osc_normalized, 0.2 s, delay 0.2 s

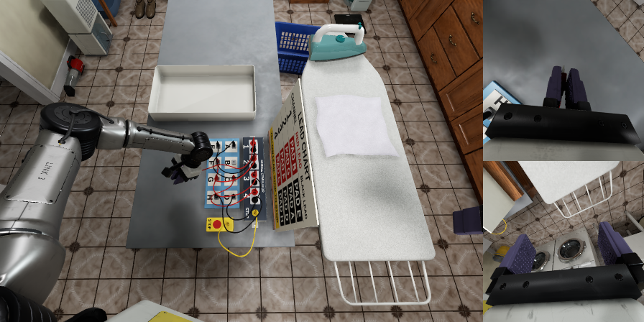R 355 -376 477, 0 0 -100, 0 -100 0, 94. L 361 304 91, -53 42 -73, 60 80 2, 11. Head 17 69. Camera 213 17 850, 34 11 -93, 30 -96 0

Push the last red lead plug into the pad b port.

[0.000, 0.000, 0.000, 0.000, 0.000, 0.000, -1.00, 0.130, -0.156, 0.142, -0.189, -0.298, 0.036, 1.00, 0.000, 0.000]
